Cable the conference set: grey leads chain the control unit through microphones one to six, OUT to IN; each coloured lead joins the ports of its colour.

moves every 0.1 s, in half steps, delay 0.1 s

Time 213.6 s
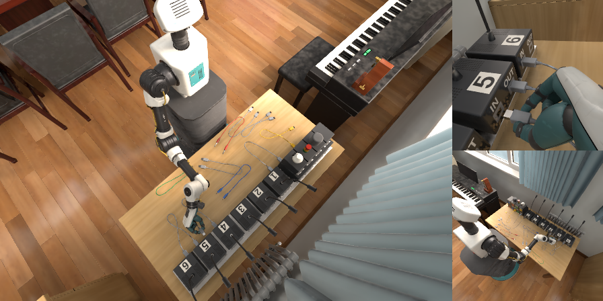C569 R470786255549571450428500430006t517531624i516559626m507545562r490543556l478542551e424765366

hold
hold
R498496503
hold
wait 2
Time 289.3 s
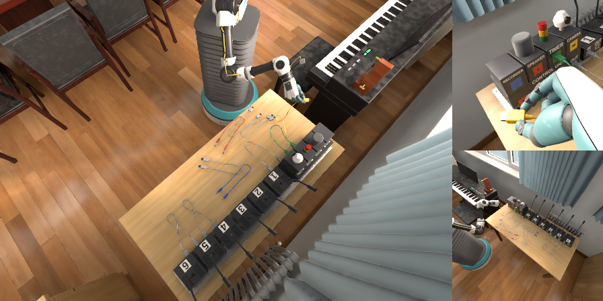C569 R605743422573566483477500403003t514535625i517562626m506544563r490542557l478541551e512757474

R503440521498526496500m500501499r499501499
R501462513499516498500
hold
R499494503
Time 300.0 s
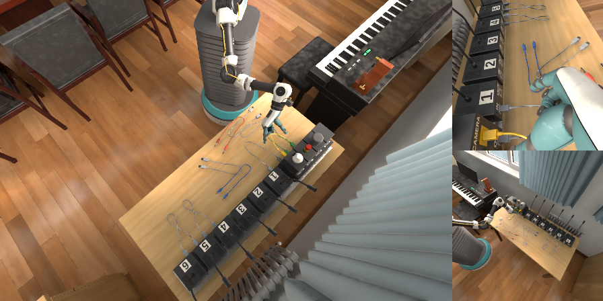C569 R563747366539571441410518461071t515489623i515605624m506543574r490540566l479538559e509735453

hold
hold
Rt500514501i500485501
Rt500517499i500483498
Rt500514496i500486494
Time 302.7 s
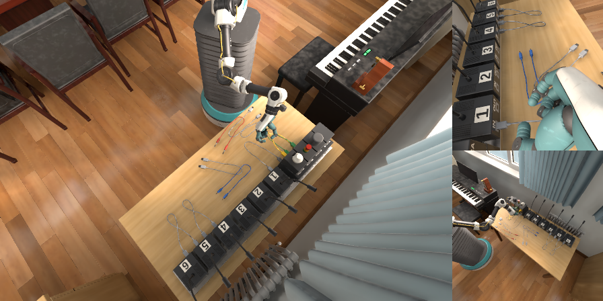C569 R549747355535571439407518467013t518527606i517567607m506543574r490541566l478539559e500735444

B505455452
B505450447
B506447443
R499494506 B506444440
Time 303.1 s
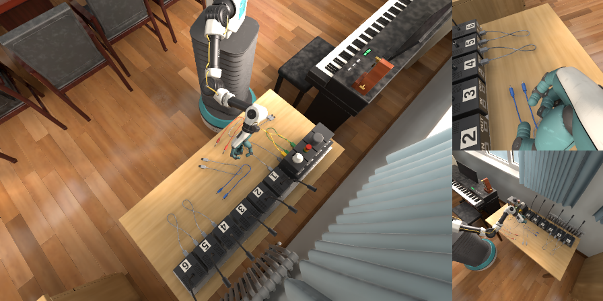C569 R513747331526571434403517481013t518527606i517567607m506543574r490541566l478539559e478735428

B506444440
B505445441
B505448444
B505452448
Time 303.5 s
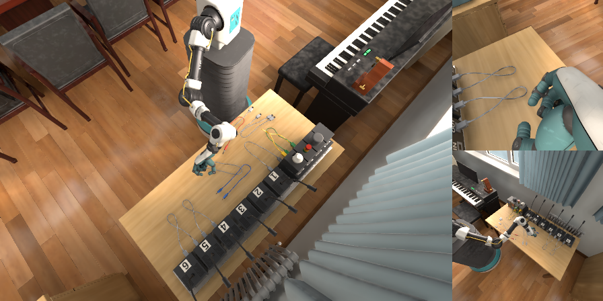C569 R468747312515571431402518497013t518527606i517567607m506543574r490541566l478539559e450735413

B505457453
B504464461
B503471468
B503479477
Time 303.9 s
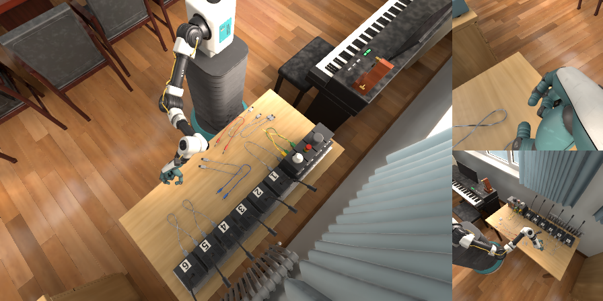C569 R435747303506571430402518509013t518527606i517567607m506543574r490541566l478539559e429735406

B502488487
hold
hold
hold
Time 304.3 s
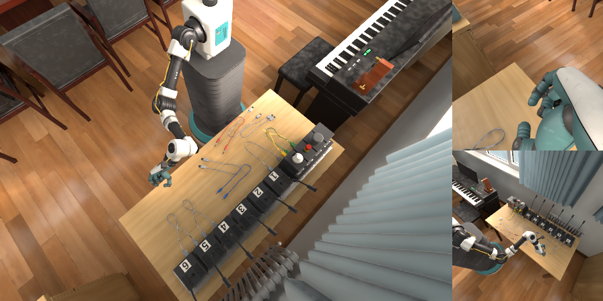C569 R429747302505571430402517511013t518527606i517567607m506543574r490541566l478539559e425735404

hold
hold
hold
hold
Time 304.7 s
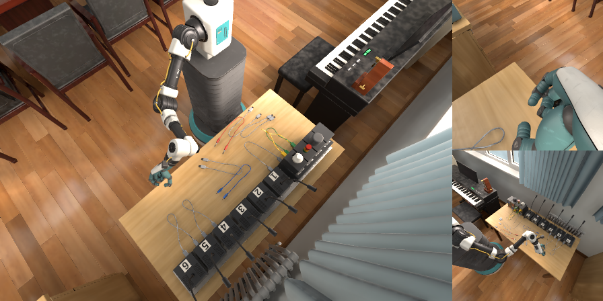C569 R429747302505571430402517511013t518527606i517567607m506543574r490541566l478539559e425735404

hold
R508498503503492500500
R515504503507482500500
R530512502513466502500
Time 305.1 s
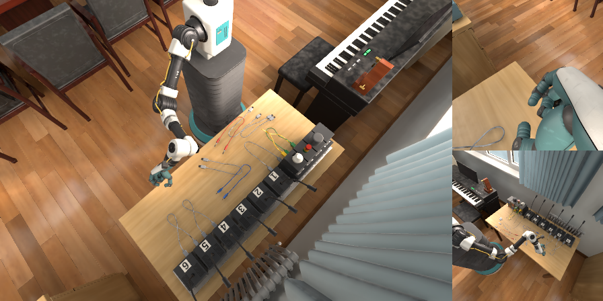C569 R430748302508572431402517507013t518527606i517567607m506543574r490541566l478539559e424735405

R543516501519454504500
R556520500523444506500
R559522500524440507500
R562524499524436512500
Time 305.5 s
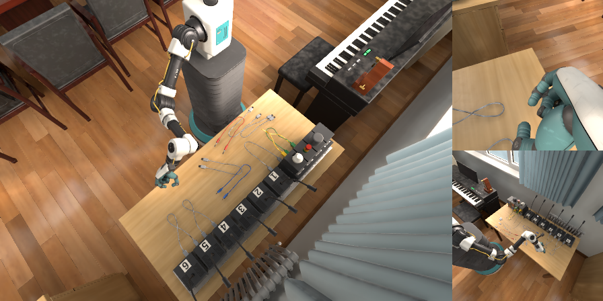C569 R440753302525582448404515476013t518527606i517567607m506543574r490541566l478539559e423735405

R562522499522436513500
R563524501521438515500
R564524499520438517500
R566526500518438520500
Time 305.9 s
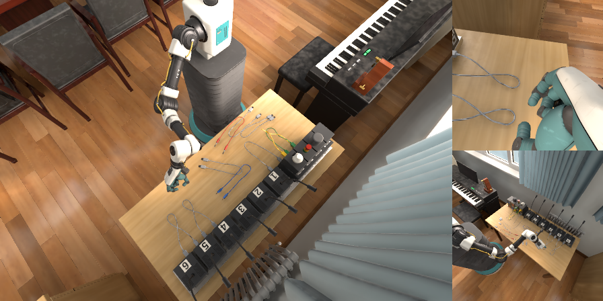C569 R452758303534590473420512442013t518527606i517567607m506543574r490541566l478539559e429736404

R567524499517438522500
R569524500514438525500
R569524500512438525500
R569526502509438526500
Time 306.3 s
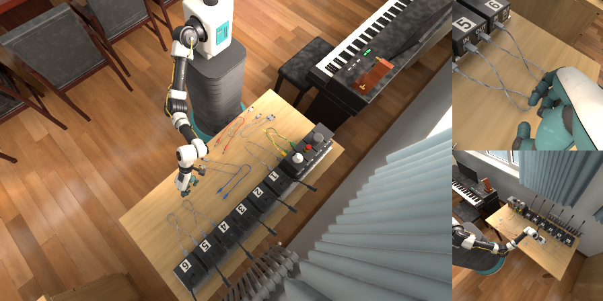C569 R465764303526597495448510415013t518527606i517567607m506543574r490541566l478539559e442738401

R567526503506440526500
R568526504505438528500
R570526505502438528500
R571524506499438529500
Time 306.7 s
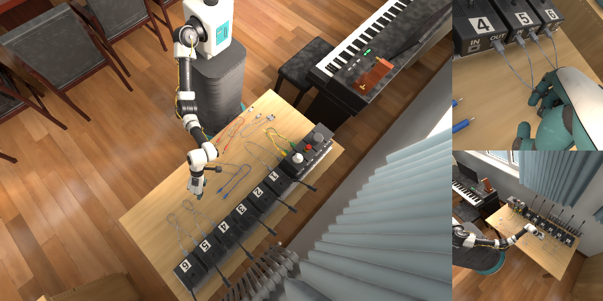C569 R477770303508600506484507402013t518527606i517567607m506543574r490541566l478539559e455739400

R571526506496438527500
R571526506493438527500
R569528507492438526500
R570528508487438525500
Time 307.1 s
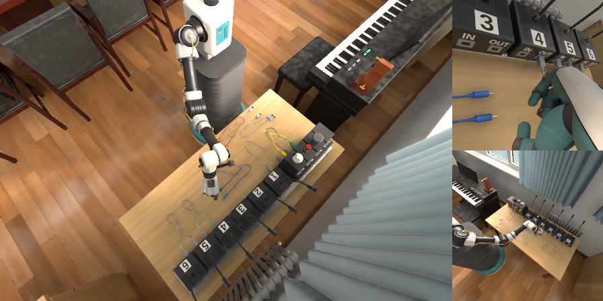C569 R490776304488599502524505403013t518527606i517567607m506543574r490541566l478539559e465740402

R567528509485440524500
R568530511482440522500
R565528512483442520500
R556530510484450516500
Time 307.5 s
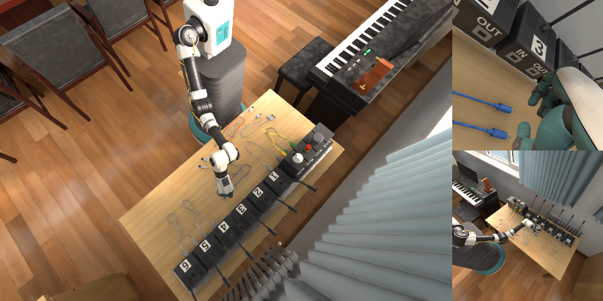C569 R503782305476596485559502419013t518527606i517567607m506543574r490541566l478539559e471742405

R546528508485460511500
R531524505488472506500
R518520503494484505500
hold
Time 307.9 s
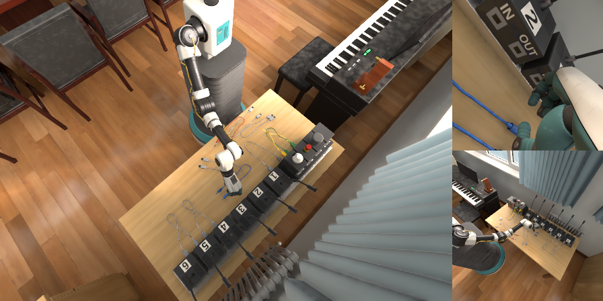C569 R509787305474593473574501433013t518527606i517567607m506543574r490541566l478539559e474744407

hold
R499496504
hold
hold
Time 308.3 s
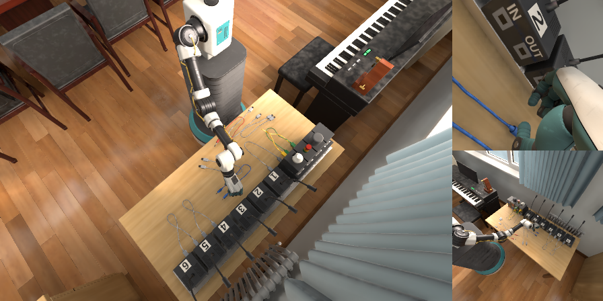C569 R510788305474593472574501433013t518527606i517567607m506543574r490541566l478539559e475744407

hold
R489504495
R479514485498500499500
R466526476498502499500
R459536471
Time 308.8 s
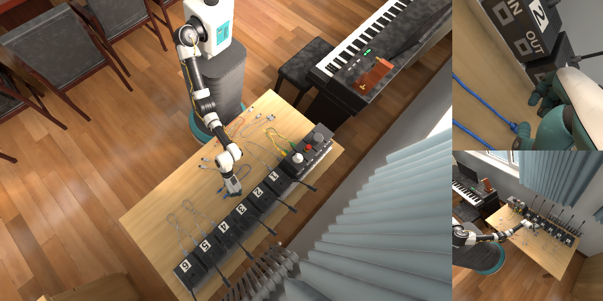C569 R507790303474593472574500433013t518527606i517567607m506543574r490541566l478539559e474742406

R463538476
R474536484
R488528496
R494518501
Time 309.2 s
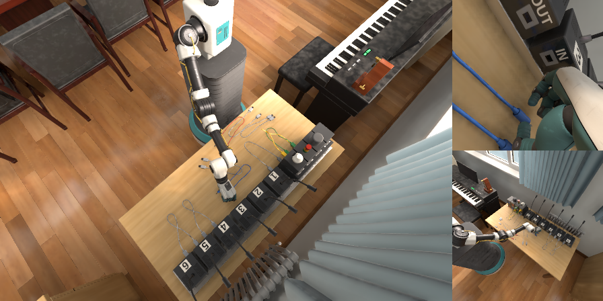C569 R501798298475593472574500433013t518527606i517567607m506543574r490541566l478539559e475737402

R499508504500500500500
R497508505
hold
hold
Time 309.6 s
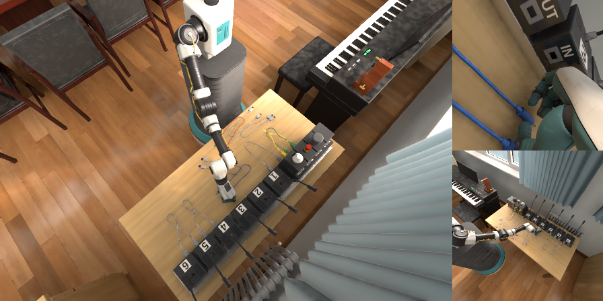C569 R501798298474593472574500432013t517527606i517567607m506543574r490541566l478539559e476735401

R495502507t501501500
R495496507t501504499i501496499r500500499
R495488507t501509497i501492497m500500497r500500497l501500498
R495482507t501513495i502487494
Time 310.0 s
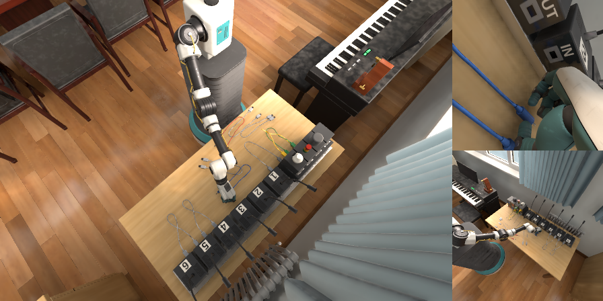C569 R501798298474593473574501432009t517530605i518564607m506543574r490541565l478539559e475737402

R497492508t501511496i502490496m500500497r500500497l501500497
R500506507498500499500t500493503i499506503m500500502r500500502l500500502
R501514506i498510505r500500502l500500502
R501512506i498510506r500500502
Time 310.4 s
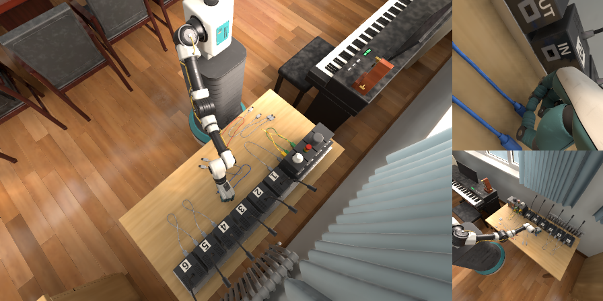C569 R501798298475593472574499432000t518535604i519558603m507543572r490540564l479539558e474738402

Ri498507505m500500502r500500501l500500501
R497506505i499501501r500500501
hold
hold
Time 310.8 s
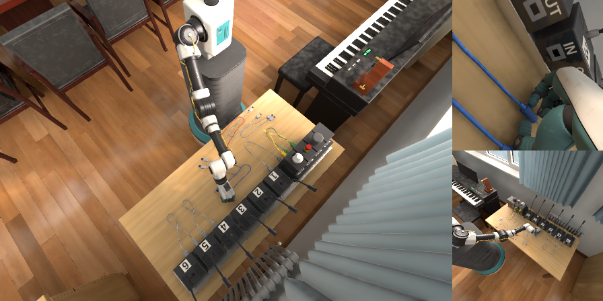C569 R501800298475593472574500432009t518530606i517565608m507543574r490540566l479539559e475738402

Rt500503500i501496500
Rt500505500i501495500
R499498504i501495500
Ri500495500
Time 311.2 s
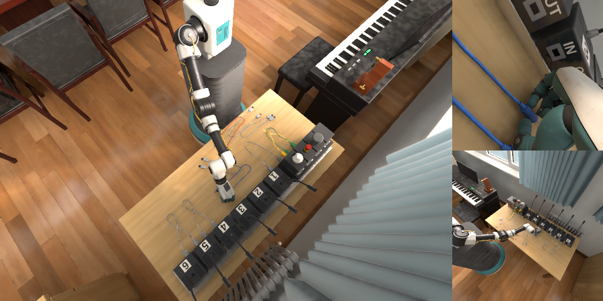C569 R501800298475593472574499432004t518533606i518561608m507543575r490540566l479539560e474738402

Ri500495500
Rt500498500i500499500
Rt501503498i501497498m500500498r500500498l500500498
Rt501508496i502493496m500500497r500500497
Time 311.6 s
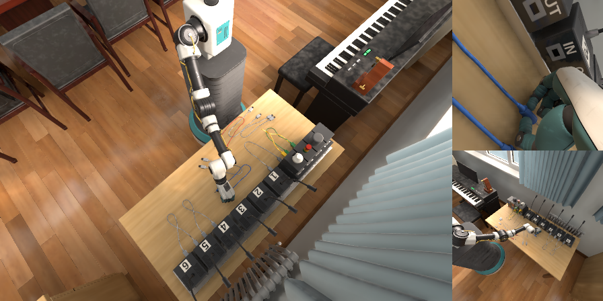C569 R501800298475593472574499432003t518533606i518558608m507543574r490540566l479539559e475738402

Rt501509495i502492495m500500497r500500497l501500497
Rt500509496i501490496m500500497r500500497
Rm500500497r500500497l501501498
Rm500500497r500500497l501501498
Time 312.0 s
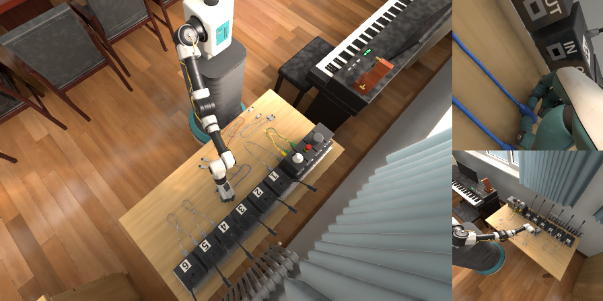C569 R501800298475593472574500432001t518535606i518558607m507543570r490540562l479539556e475738402

R499496504t501510495m500500497r500500497l500500498
R499484504m500500497l500500498
R504468505m500500497r500501497l500500498
R508442513499500502500t501507496i502493496m500500497l500501498
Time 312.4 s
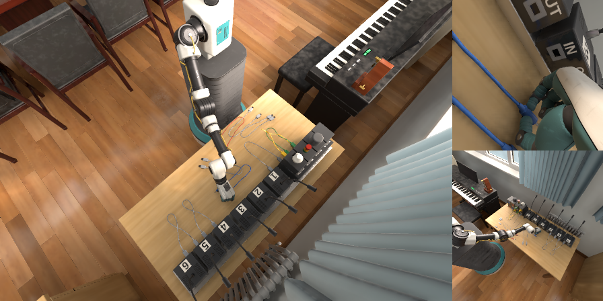C569 R501799299475593472574500432001t518535606i518557608m507543566r490540559l479540553e474739403

R512420525495500504500t500504498i501496498l500501498
R513402536493500507500m500501498r499501499
R516390546491498509500t500505498i500495497l500501499
R520384551490498510500t501506497i501494496m500501499r500501499
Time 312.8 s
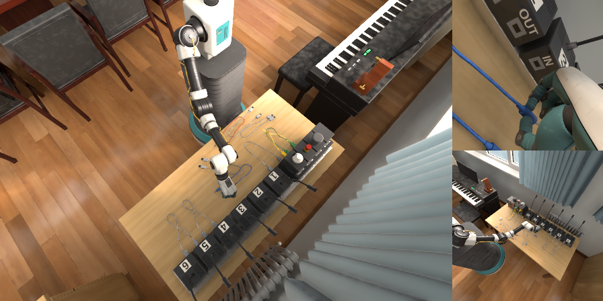C569 R503784303472591469574500432001t518534606i519557608m507544563r490542556l478541551e469746408

R523382553487498511500t501507497i502493496r500501499
R525382555487498511500t501508496i502492495
R527382556487498511500t500509496i501491495
R523380553488498514500t501510495
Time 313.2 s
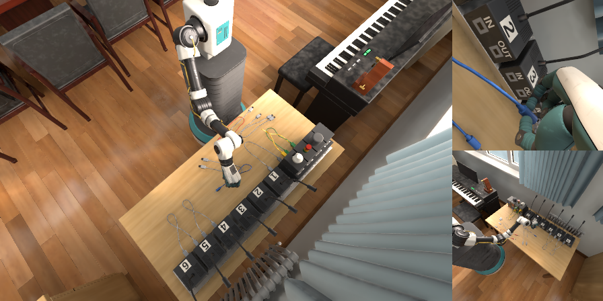C569 R507763312467586462575499434002t518535606i519557608m507545563r490543556l478542551e471749411

R522380552488498514500t501511495i502489494
R520376551486498512500
R519378550486498512500
R518376547486496512500
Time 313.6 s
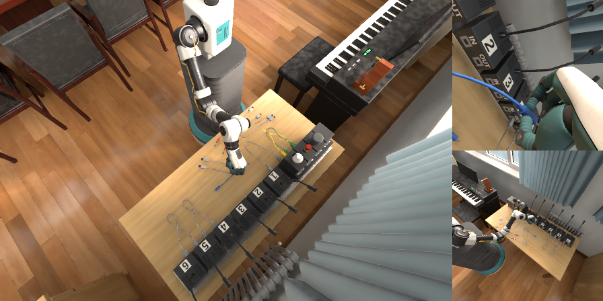C569 R510740322461580454576499435001t518535606i519557608m507545563r490543556l478542551e480747412

R516378543486496512500
R513376541486496512500t501509496i501491495
R509376539486496512500t500505498i500494497r500501500
R508376537486496512500t500504498i500495497
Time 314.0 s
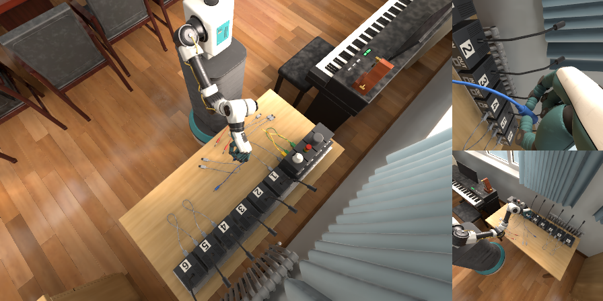C569 R513717329456572446578499437001t518535606i519557608m507545563r490543556l478542551e492740412

R508374537485496514500
R508374537484496513500
R508376537485496511500
R508378537485498511500
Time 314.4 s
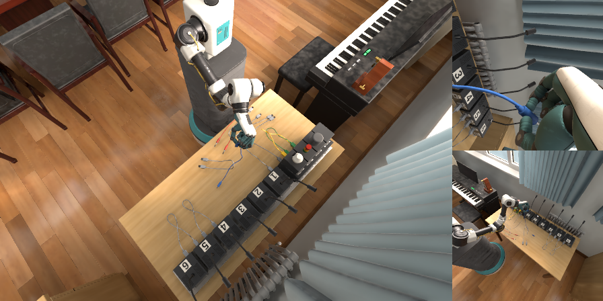C569 R514694335453562438579500439002t518534606i518557608m507545563r490543556l478542551e504728412

R508376537485498511500
R508380537485496511500
R506390533487496511500
R505410528489496509500
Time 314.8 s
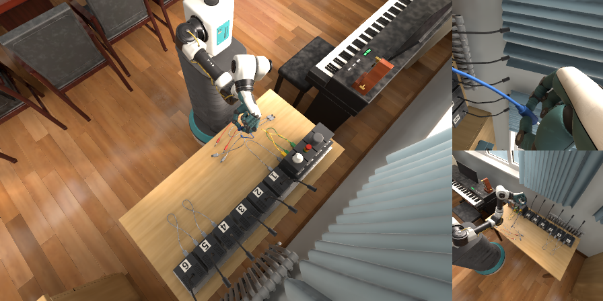C569 R515671341450552431581499441002t518534606i518557608m507545563r490543556l478542551e513713413

R503436520491498506500
R502462514
hold
hold
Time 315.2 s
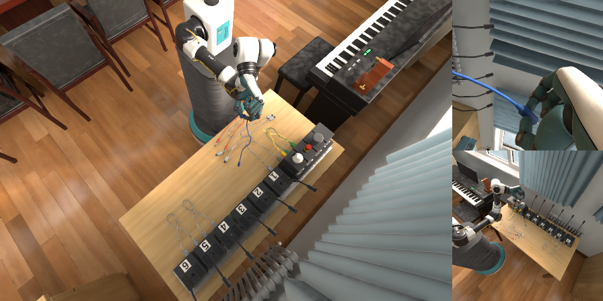C569 R516660344449547428582500442002t518534606i518557608m507545563r490543556l478542551e516707414

hold
hold
hold
hold
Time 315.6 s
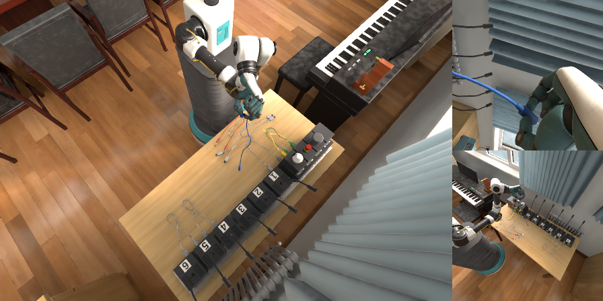C569 R516660344449547428582500442002t518534606i518557608m507545563r490543556l478542551e516707414

hold
hold
hold
hold
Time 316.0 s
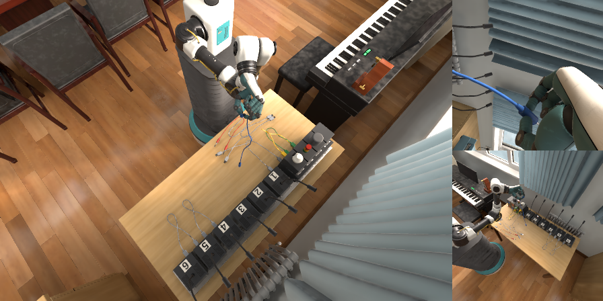C569 R516660344449547428582499442002t518534606i518557608m507545563r490543556l478542551e516708414

hold
hold
hold
hold
